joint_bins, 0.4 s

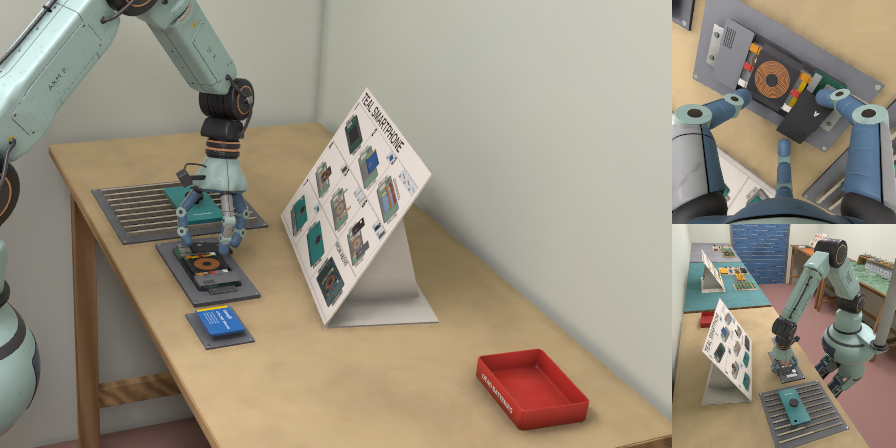R joints -26 31 102 -17 54 -49, 398 155 40, -14 -25 -96, 4 97 -26, 81, tips 0 -49 147, 42 24 147, -42 25 147. Torso joints 240. Base. Camera -189 -1517 907, 40 82 -42, 91 -41 7

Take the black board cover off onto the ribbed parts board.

128 130 127 128 127 129 105 128 136 128 121 124 128 135 124 128 128 128 128 128
